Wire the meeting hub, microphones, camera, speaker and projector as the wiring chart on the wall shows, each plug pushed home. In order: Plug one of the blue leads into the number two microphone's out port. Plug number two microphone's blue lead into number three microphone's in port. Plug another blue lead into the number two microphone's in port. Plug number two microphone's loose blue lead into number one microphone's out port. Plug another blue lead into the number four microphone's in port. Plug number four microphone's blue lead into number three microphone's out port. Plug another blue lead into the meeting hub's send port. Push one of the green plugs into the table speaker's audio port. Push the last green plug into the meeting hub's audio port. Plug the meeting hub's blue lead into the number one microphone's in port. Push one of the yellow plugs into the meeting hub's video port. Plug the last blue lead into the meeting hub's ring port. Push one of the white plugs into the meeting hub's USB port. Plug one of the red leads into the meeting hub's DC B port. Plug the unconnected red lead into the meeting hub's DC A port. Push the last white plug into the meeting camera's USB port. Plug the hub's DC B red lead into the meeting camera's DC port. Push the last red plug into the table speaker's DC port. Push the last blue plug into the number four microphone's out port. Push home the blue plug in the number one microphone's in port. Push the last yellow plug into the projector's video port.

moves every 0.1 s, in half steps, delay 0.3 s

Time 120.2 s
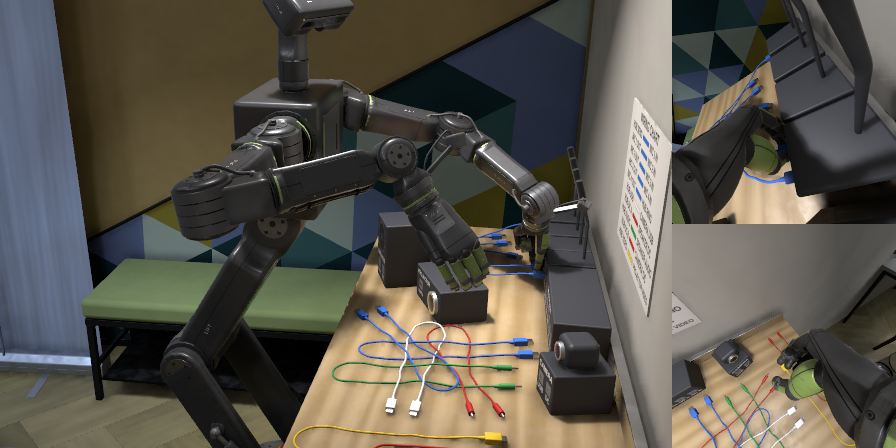C520 R555628539538584539543522412019t515530625i521564625m504564625r488565622l473567609e453596523 L622689683509600497496497400008t510465623i524443625m506440625r490457556l478458551e572616714

L515496497504502495500
L514496499
hold
hold
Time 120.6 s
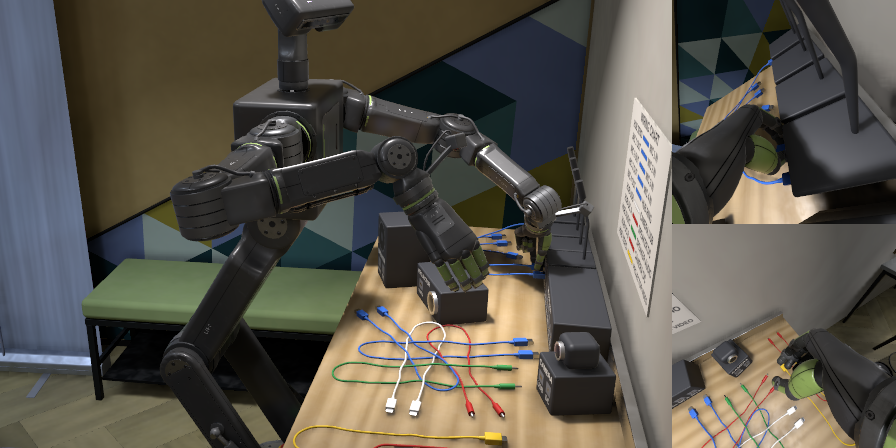C520 R555628539538584539542522412019t515530625i521564625m504564625r488565622l473567609e453596523 L623689683510600503496503400008t507464623i523444624m506439625r490457556l478458551e572616711

hold
L506498502t508470487i498514494m500516493
L500498503t501500500i500501500m500501500
L500498503t500502500i500498500m500498500
L499500502t500503500i500496500m499496500
Lt503508500i500491500m499493500r500501502l500501501
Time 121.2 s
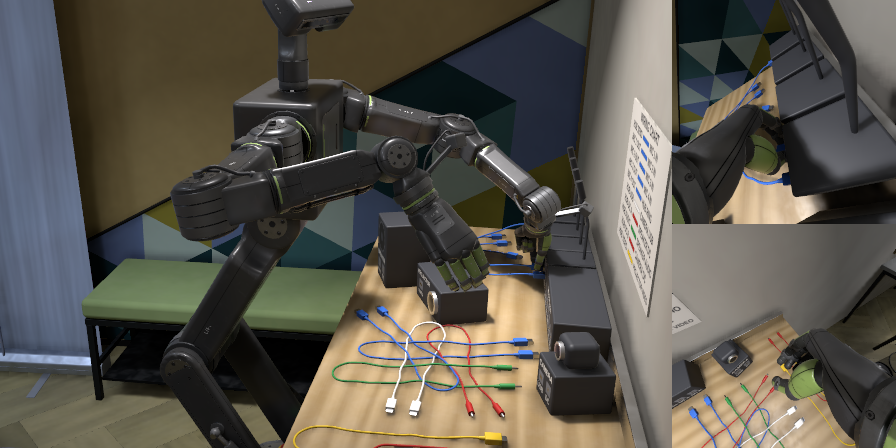C520 R555628539538584539542522412019t515530625i521564625m504564625r488565622l473567609e453596523 L623689683510599503495503400008t507464623i523443624m506439625r490457556l478458551e572616711

L497496503t506507501i501490501m500493500r500503503l500501504
L496484505t507504501i501490501m501498500r500502506l500501503
L490472505t505500501i501492501m501502500r500501504l501501505
L476466506500500494500i501498500l501501504
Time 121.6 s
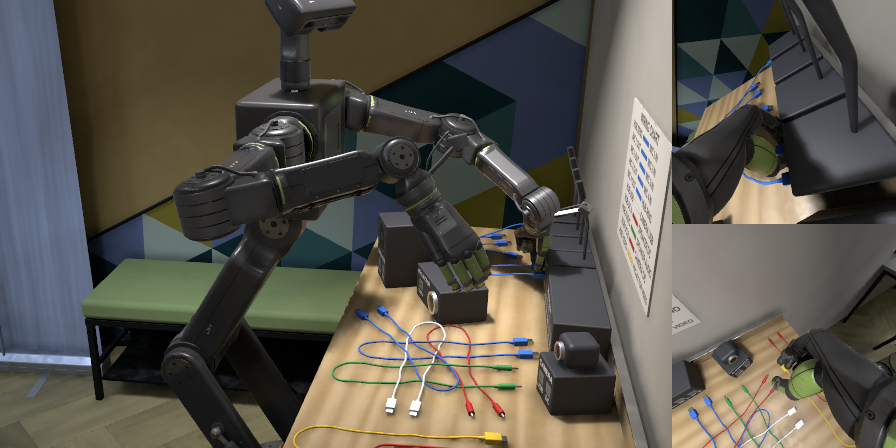C520 R556628539538584539542522412019t515530625i521564625m504564625r488565622l473567609e453596523 L623689683511599502495503400017t507469623i522440624m505435626r490457556l478459551e572616712

L465466510501500487500i500504500r500500502l500500503
L465472510499500486500t501499500i500505500r500500502l500500502
L472482508499500489500r500500502e499486523
L485492505501498493500r500500502e499488510
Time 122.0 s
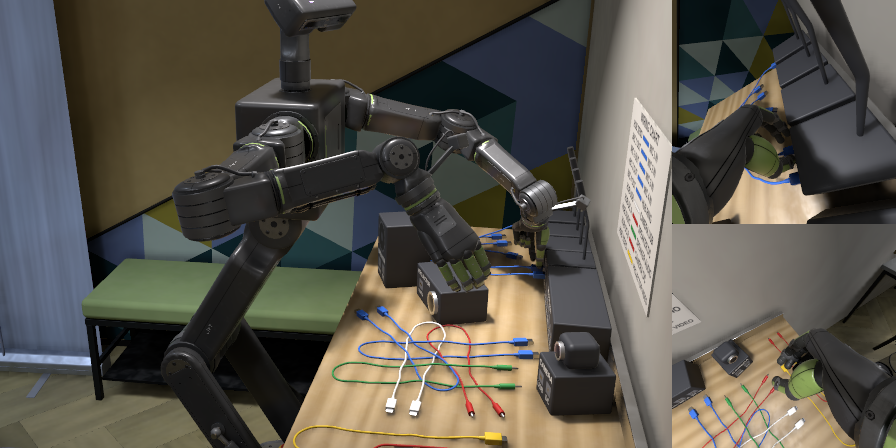C520 R556628539538584539542522412019t515530625i521564625m504564625r488565622l473567609e453596523 L621685683513599502495503400027t514473624i524429626m506434626r490459562l479460557e572613715

Lr500500502l501500501
L499500502500500500500r500500502
L499498502l500501501
hold
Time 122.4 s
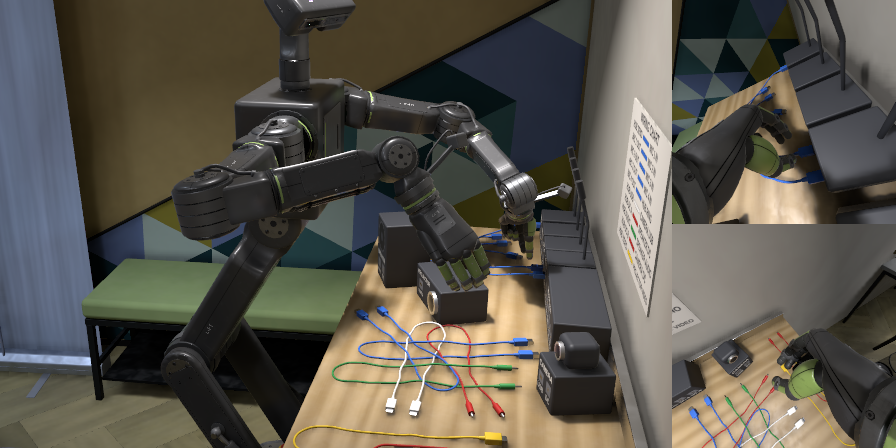C520 R556628539538584539542522412019t515530625i521564625m504564625r488565622l473567609e453595523 L615681685521598502495503400023t515472625i524434626m506434626r490460564l478460559e572610721

hold
Lt500501500i500498500m500501499
Lt500509502i499489502m499508494
Lt500523502i496474502m499521476
Lt501534499i496467499m500522459
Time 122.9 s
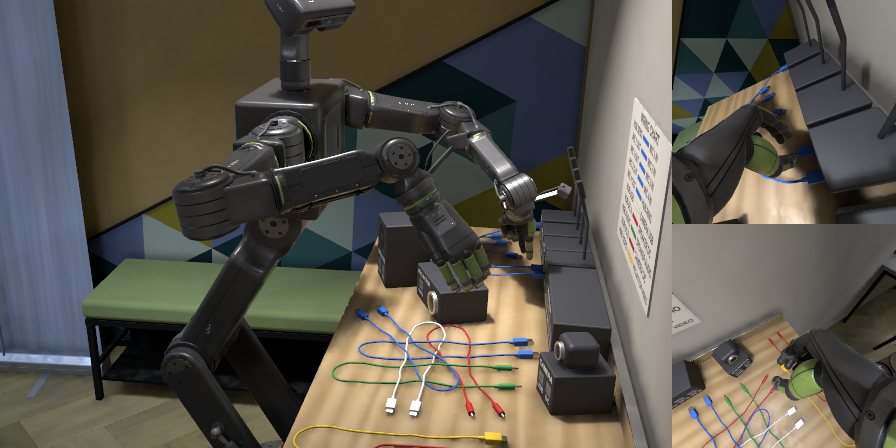C520 R556628539538584539542522412019t515530625i521564625m504564625r488565622l473567609e453595523 L615681685521598502495503400023t515472624i524434626m506434626r490460566l478461560e572610721

Lt501531497i494473496m501512463
Li495485496m501501476
Lt500508498m500499489
Lm500500494
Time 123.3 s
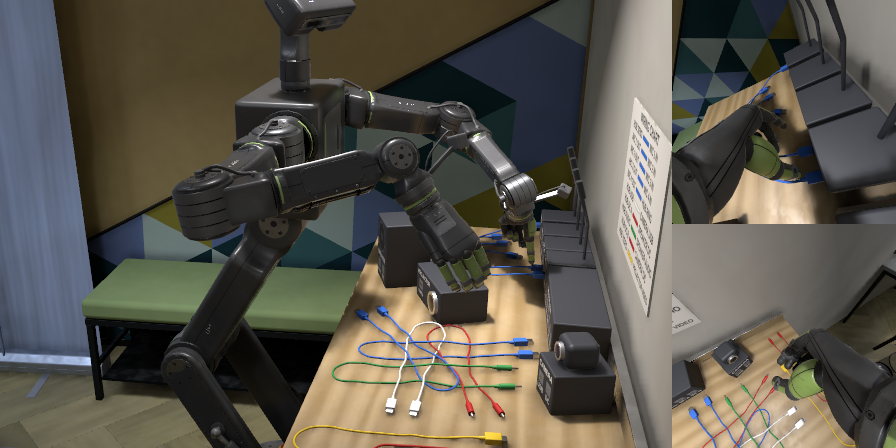C520 R556628539538584539542522412019t515530625i521564625m504564625r488565622l473567609e453595523 L615681685521598502495503400054t515499626i520404627m506457592r490460566l478461560e572610721

Lm500500497
L497504503498506496500t500489501i499511501
L496516502496514489500
L493526502496520486500t500487501i500513501
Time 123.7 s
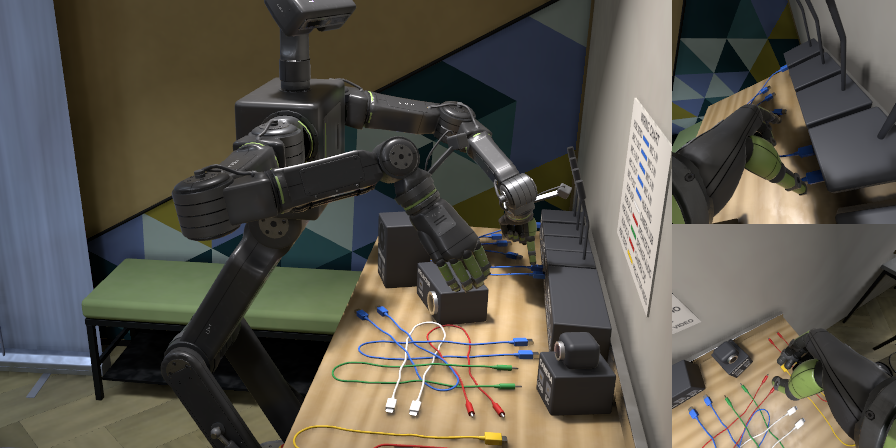C520 R556628539538584539542522412019t515530625i521564625m504564625r488565622l473567609e453595523 L615681685521598502495503400072t515512623i516394624m506457575r490460566l478461560e572610721

L493526502495520485500t500490496i500513490
L496518502496516489500t500489490i500514486
L497506503498508493500t501487483i501511484
L499500502i501509491
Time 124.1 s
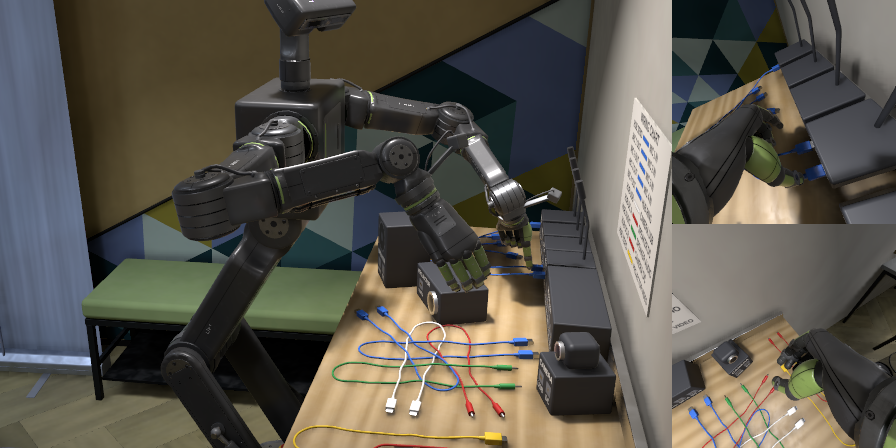C520 R556628539538584539542522412019t515530625i521564625m504564625r488565622l473567609e453595523 L615685684528596498485502401052t515499624i515408625m506456574r490460566l478461560e571611724

Lt501489491i502510496
Lt500489497i501509499
Lt501490499i502512500
Lt501491500i501505500
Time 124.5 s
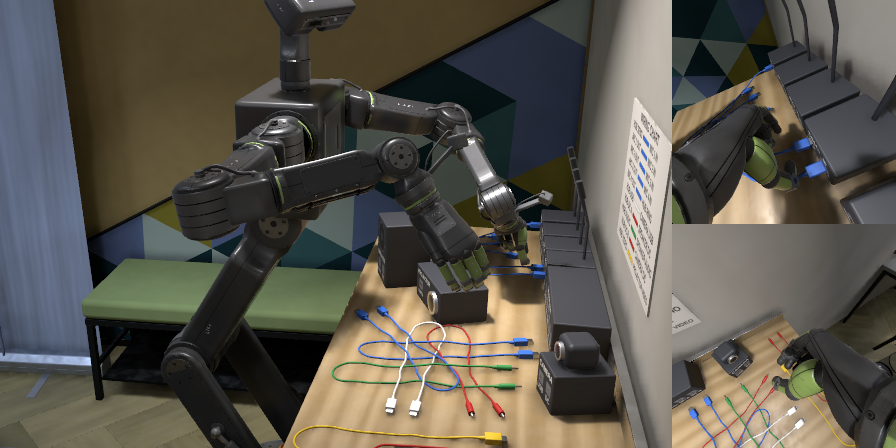C520 R556628539538584539542522412019t515530625i521564625m504564625r488565622l473567609e453595523 L615687684532594495479501402029t517484608i516425608m506456574r490460566l478461560e570612727

Li501505500
Lt500496500i500503500
Lt499502499i500505498m500500499l501500499
Lt501491494i503515492m500500497r500500498l501499498
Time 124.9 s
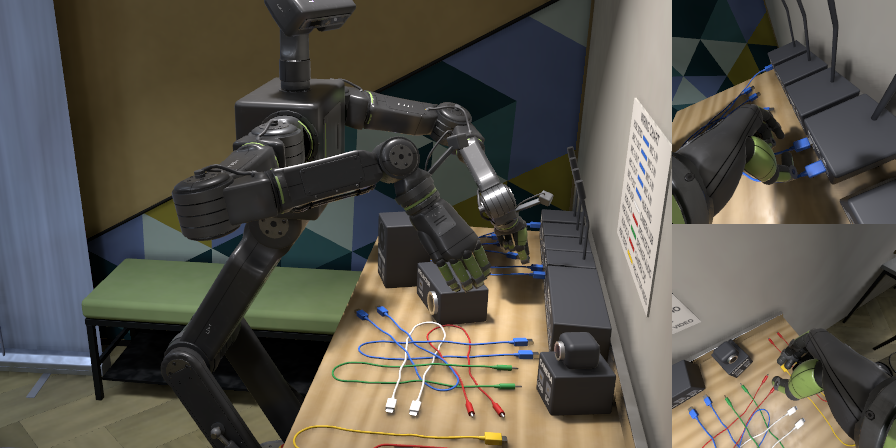C520 R556628539538584539542522412019t515530625i521564625m504564625r488565622l473567609e453595523 L615687684532594495480501402011t517472607i518436608m506456574r490460566l478461560e570612726

Lt500498500i499500500m500500501r500500501l501500500
L499504502t501491497i500506498m500500499r500500499l500500499
L500514503t500502502i498492504m500500502r500500501l500500501
L503524503i499495502
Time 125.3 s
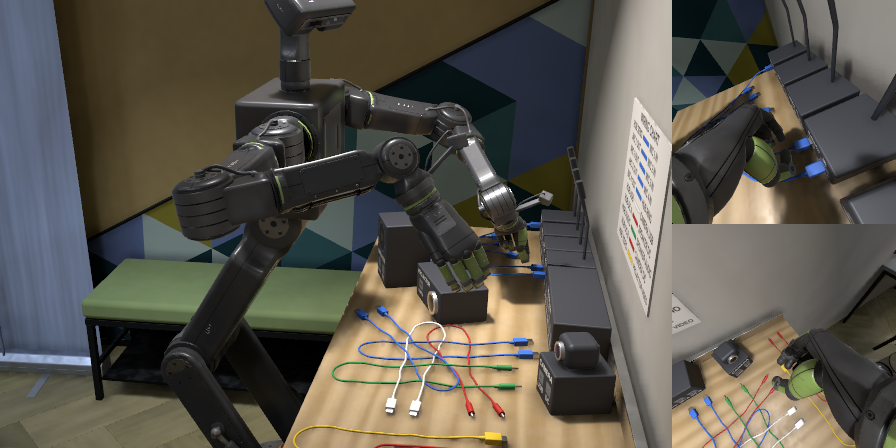C520 R556628539538584539542522412019t515530625i521564625m504564625r488565622l473567609e453595523 L615687684532595495480501402001t518467604i520446604m506456573r490460565l479461559e570612726

L503526503t500504502m500500501
L502522501500500500500
L499518502
L497512500
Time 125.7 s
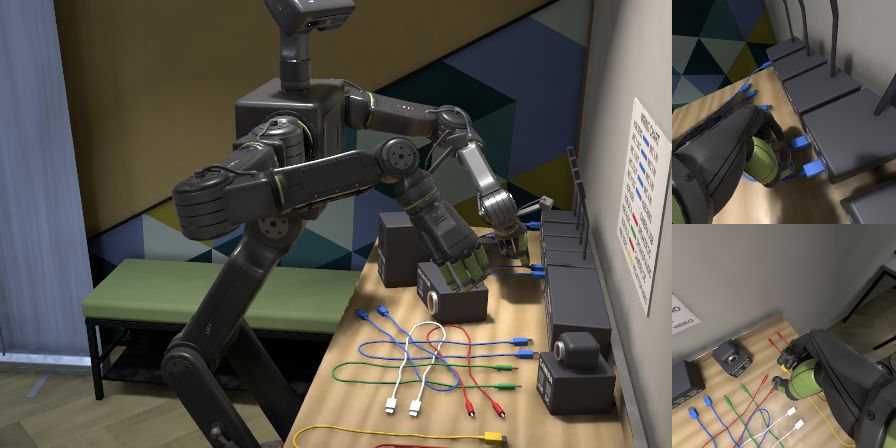C520 R556628539538584539542522412019t515530625i521564625m504564625r488565622l473567609e453595523 L615690684532595495480501402004t518466605i518440607m506456574r490460566l479461559e570614726

hold
hold
hold
Lt500495500i501505500
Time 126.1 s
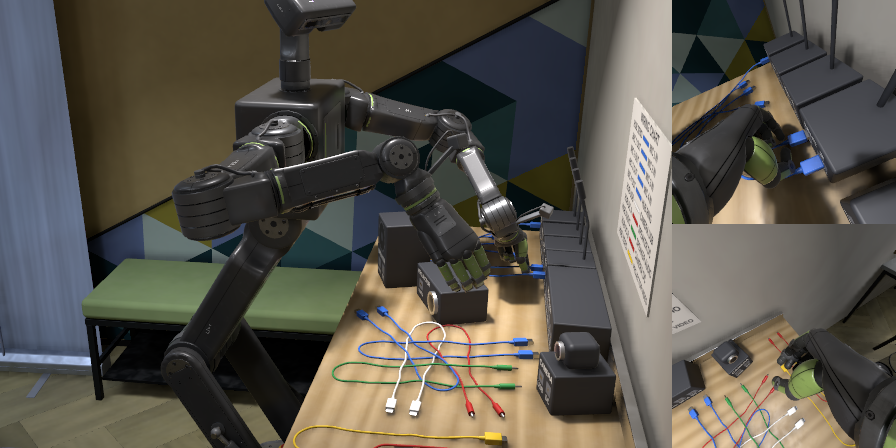C520 R556628539538584539542522412019t515530625i521564625m504564625r488565622l473567609e453595523 L615694684532595495480501402005t518468606i518439608m506456574r490460566l479461560e570616724

hold
Li500505500
Li500505500
Li499500500
Lt499504500i500501499
Lt501494496i502509495m500500499r500500499l500500499
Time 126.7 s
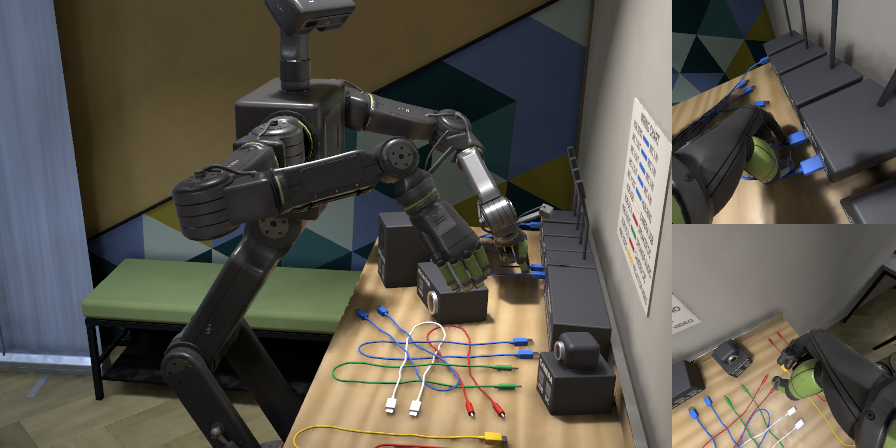C520 R556628539538584539542522412019t515530625i521564625m504564625r488565622l473567609e453595523 L615694684532595495480501402000t518463606i519443608m506457574r490460566l479461560e570616724

Lt502485491i504516490m500500497r500500497l500500497
Lt503480487i505519486m500500497l501500497
L500498503t503480487i505519486m500500497r500500497
Lt503480486m500500497r500500497l501499498
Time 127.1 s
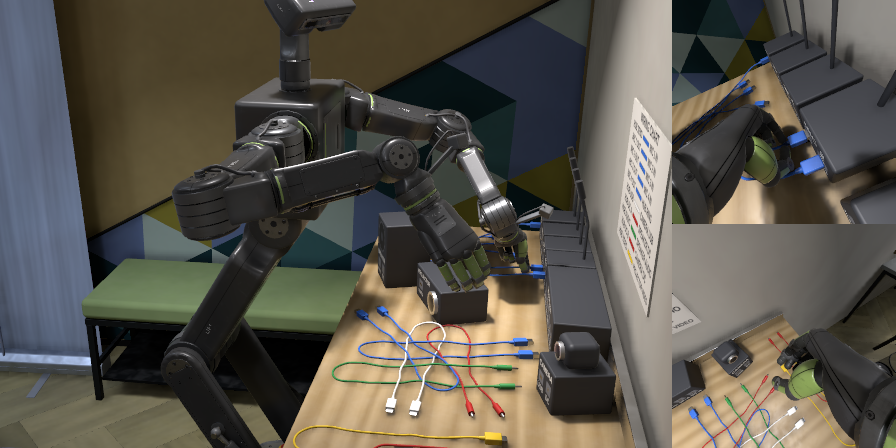C520 R556628539538584539542522412019t515530625i521564625m504564625r488565622l473567609e453595523 L615694684532595495480501402000t518464605i519446607m506457574r490460566l479461559e570616724

Lt503479486i505520485m500500497l500500498
Lm500500497r500500497l500500498
Li505521484m500500497r500500497l500500498
hold
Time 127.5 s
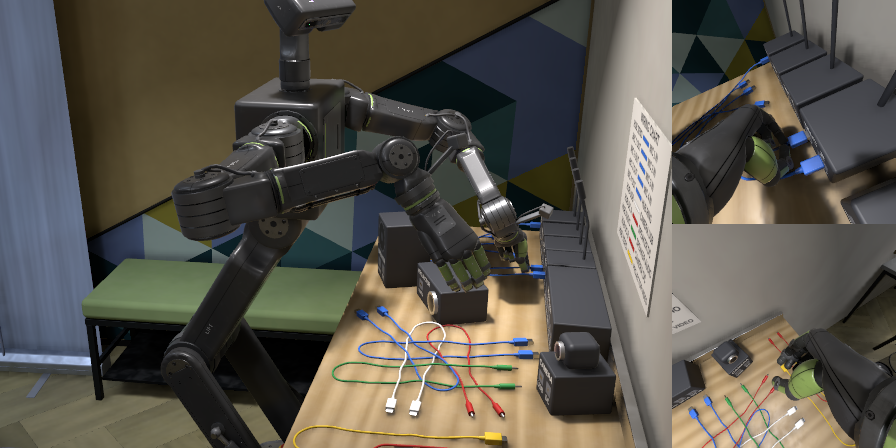C520 R556628539538584539542522412019t515530625i521564625m504564625r488565622l473567609e453595523 L615694684532595495480501402000t518462606i519447608m506456570r490460562l479461556e570616724

Lt503478485m500500497r500499498l500499498
hold
hold
L504498501t504473479i506525478m500499498r499499499l500499499
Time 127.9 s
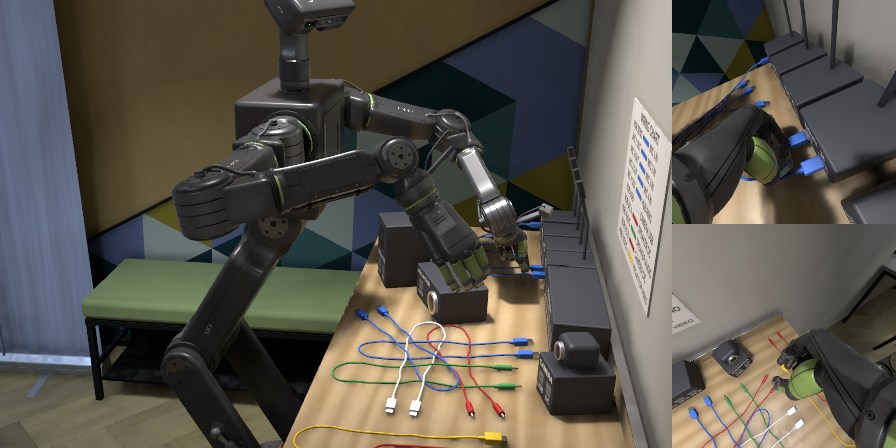C520 R556628539538584539542522412019t515530625i521564625m504564625r488565622l473567609e453595523 L615694684532595495480502402000t518462606i519447608m506456566r490460559l479460554e570616724

L508498499500498500500m500499499
L514496499500496500500i507526477r499499499
L518494497500494500500t505473478i507527476
L524492497500494497500t506472477i507527475
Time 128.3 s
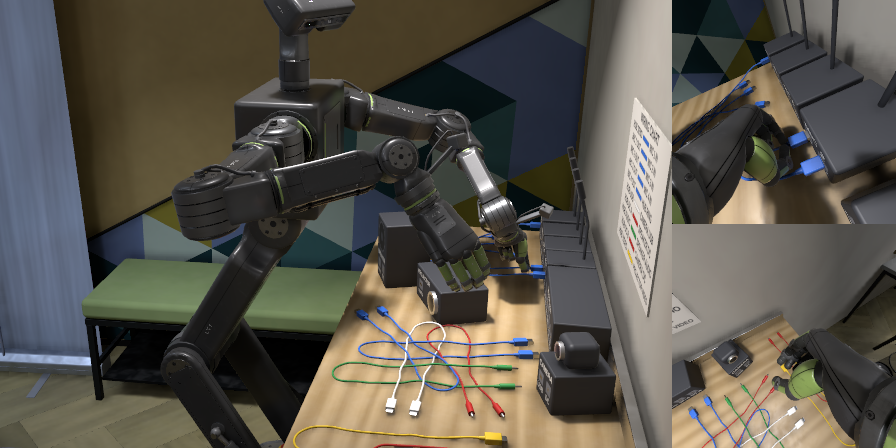C520 R556628539538584539542522412019t515530625i521564625m504564625r488565622l473567609e453595523 L615694684532595495480502402000t517462606i519447608m507456563r490459557l478459552e570616724

L527492497500494497500
L528492495498494499500i508529473r500499500
L529492494498492499500t509472476i508529472
L532490496500492497500
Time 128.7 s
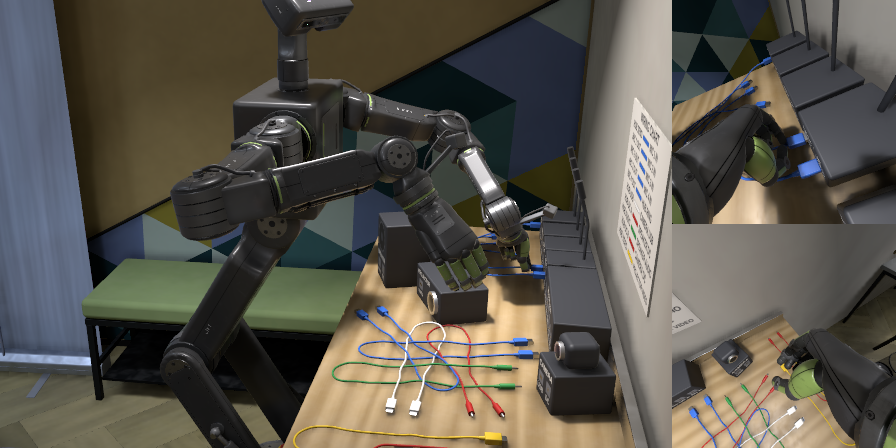C520 R555628539538584539543522412019t515530625i521564625m504564625r488565622l473567609e453595523 L617694684532595497484502401000t514460606i519446609m507455563r490458557l478459552e570617722

L535490496t509471475i508530471r500499499
L537492497498498496500
hold
hold
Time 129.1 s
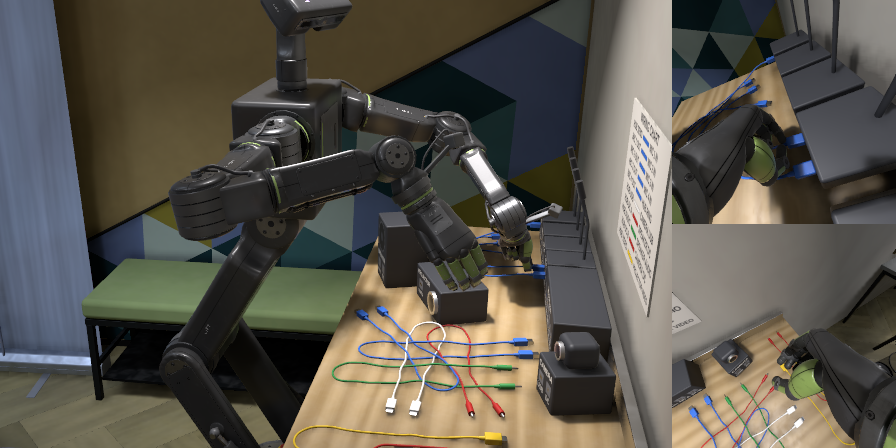C520 R554628539538584539543522412019t515530625i521564625m504564625r488565622l473567609e453595523 L617693683531595499489502401000t513459606i518445609m507455563r490457557l478459552e570617719

hold
hold
L526492501498504496500t510474476
L514494502498510496500t508481484i506526480m500500502r500501502l500500501
L505496504500512497500t505496495i502510492m500500506r500501503l501502503
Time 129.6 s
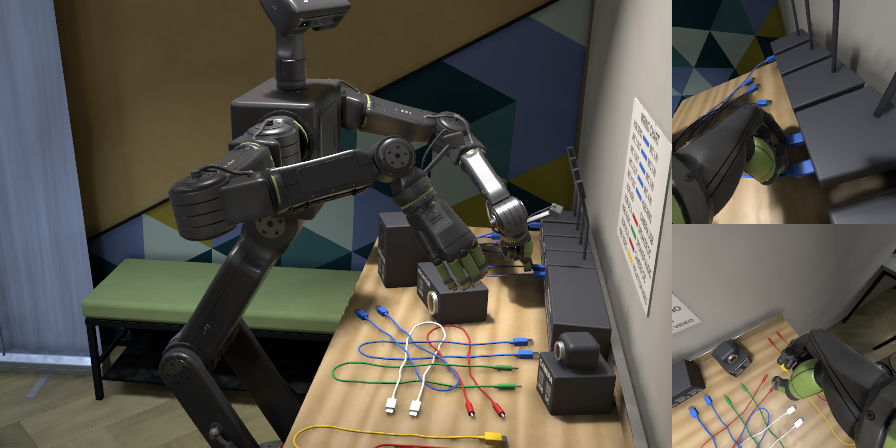C520 R555628539538584539543522412019t515530625i521564625m504564625r488565622l473567609e453595523 L617693683531595499489502401000t513458605i518443609m507455563r490457556l478459551e570617719

L495498503500510497500t504508501i500497498m500499508r500502508l501502507
L493500505498508499500t504510502i499494499m500501509r500502507
L492504506500508500500t503510502i499493500m500502505
Lt501505501m500501503r500501503l500500502
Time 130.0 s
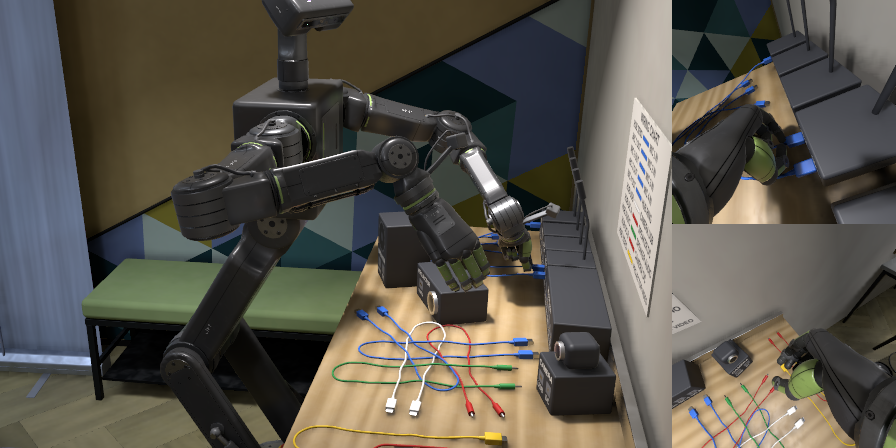C520 R556628539538584539542522412019t515530625i521564625m504564625r488565622l473567609e453595523 L617693683532595497484502401000t514459606i518444609m507456565r490458558l478459553e570617721

Li500499500
Lt500501500r500500501
Lt500500499
Li500501500
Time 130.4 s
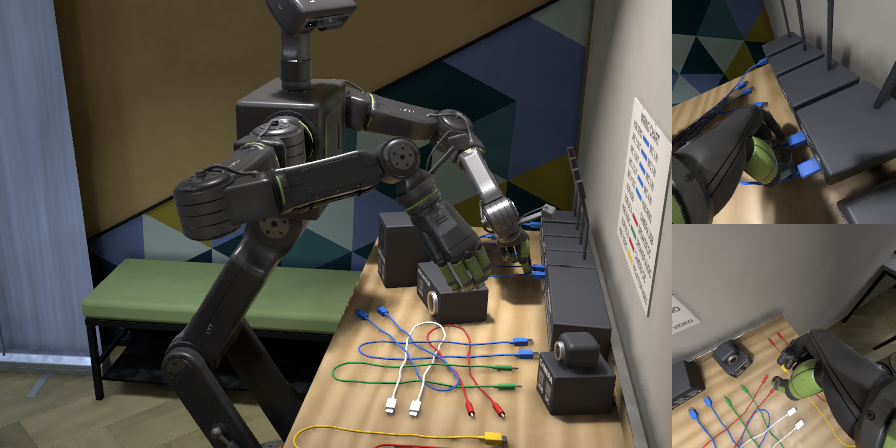C520 R556628539538584539542522412019t515530625i521564625m504564625r488565622l473567609e453595523 L616694684532595495479502402006t518468607i518438607m507457574r490460565l479461559e570616724

Lt499500500
Lt499500500
hold
L497496503t499506500i499494500
L495482506t499508500i499493500
L490464512t499509500
L484456537500508497500t500505500
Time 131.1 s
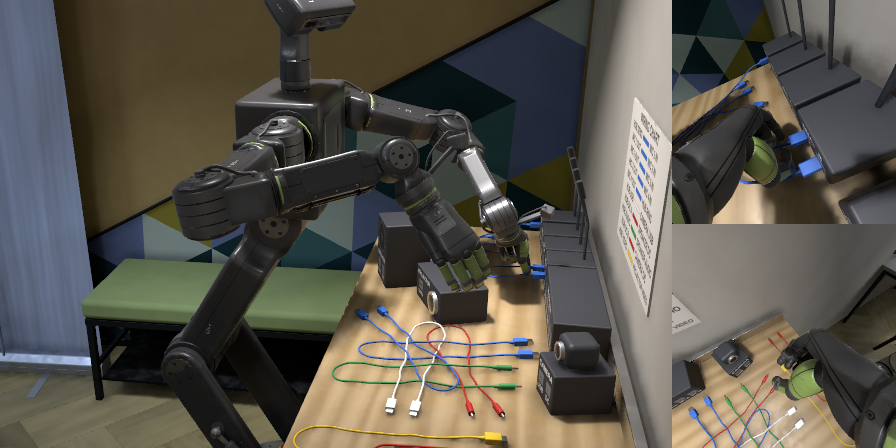C520 R556628539538584539542522412019t515530625i521564625m504564625r488565622l473567609e453595523 L616694684532595495479502402006t518468606i518438608m507457574r490460566l479461559e570616724

L482458567502514494500t500500501
L482476591506520490500t500498500
L485490606510524488500t500498500
L487498613512526486500
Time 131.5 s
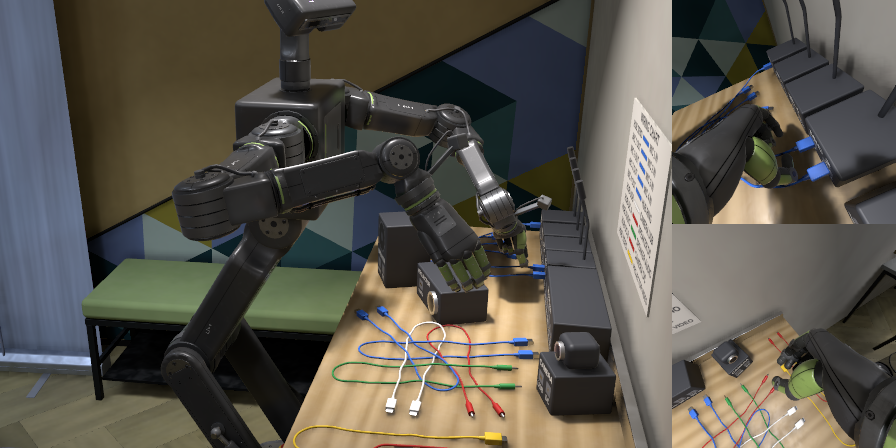C520 R556628539538584539542522412019t515530625i521564625m504564625r488565622l473567609e453595523 L614688687533594494477502403018t517477606i517431608m507457574r490460566l479461559e569613729

L488500611508528488500
L492506601493532496500
L492514588480534504500
L494522559483524504500
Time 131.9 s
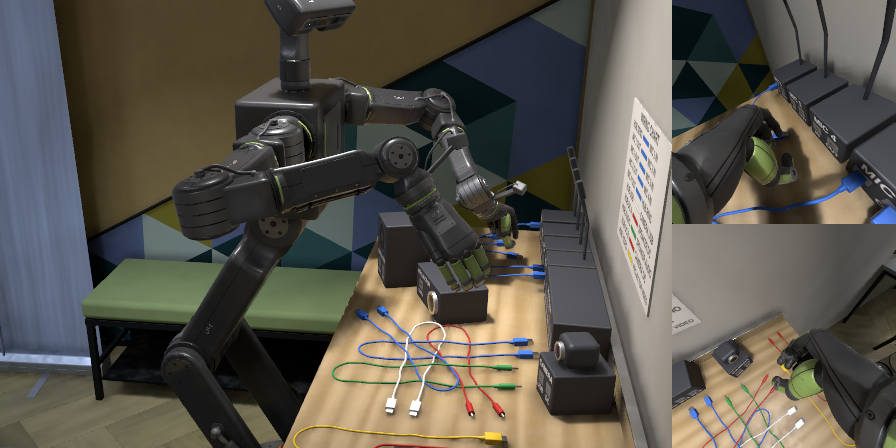C520 R556628539538584539542522412019t515530625i521564625m504564625r488565622l473567609e453595523 L612685708539592494462511408016t517475606i517431608m507457574r490460566l479461559e561607750

L498526527492512503500
L499518507
hold
hold
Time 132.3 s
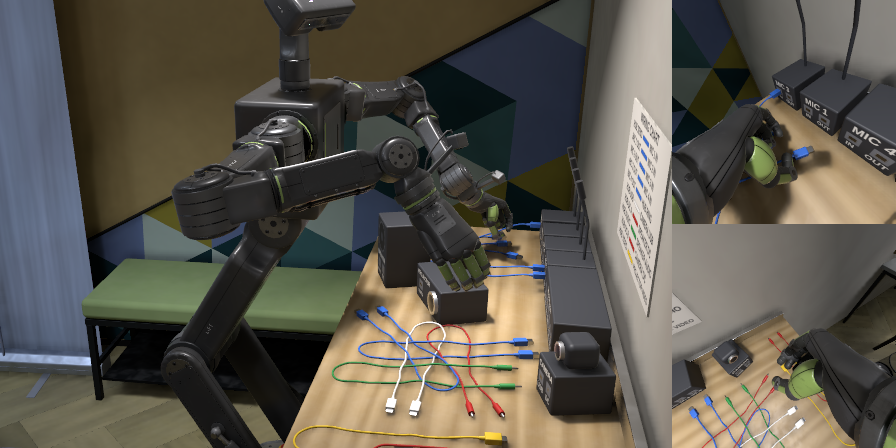C520 R556628539538584539543522412019t515530625i521564625m504564625r488565622l473567609e453595523 L610688726536591478443503418016t517475606i517431608m507457574r490460566l479461559e545604769

hold
L497498500498500499500
hold
hold
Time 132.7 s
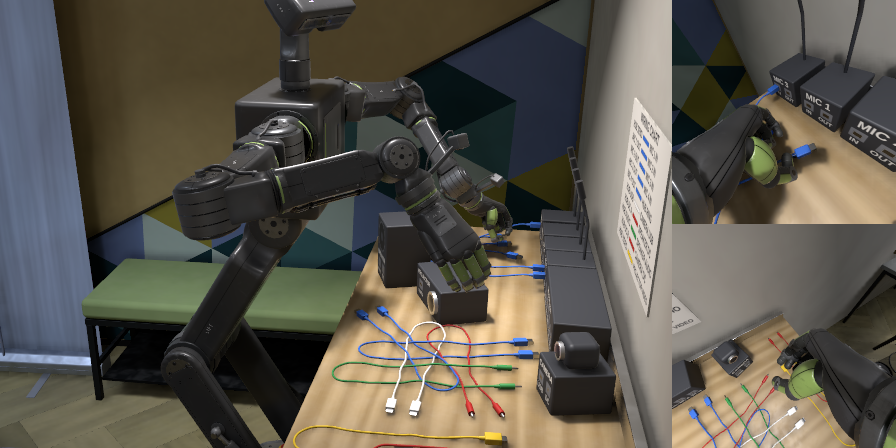C520 R556628539538584539542522412019t515530625i521564625m504564625r488565622l473567609e453595523 L610691726535591477441502419016t517475606i517431608m507457574r490460566l479461559e544604769

hold
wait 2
L500496500
hold
hold
